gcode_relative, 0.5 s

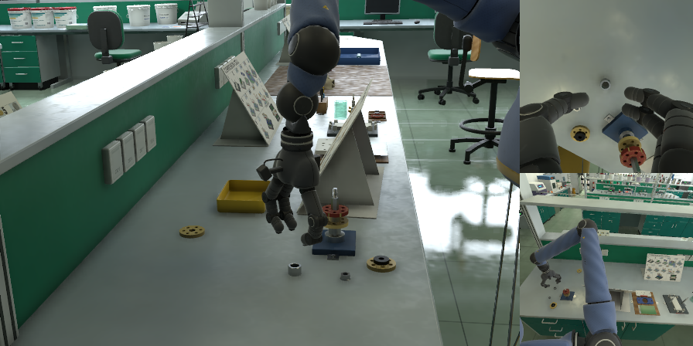R 692 95 84, 2 -4 -100, 39 -92 4, 54, tips 0 -39 164, 15 37 165, -15 37 165. Camera 897 1280 590, -11 -95 -30, -99 12 -3

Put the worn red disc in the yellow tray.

G91 G1 X-48.4 Y-54.4 Z65.6 A0.9 B0.3 C-0.9 S55.3
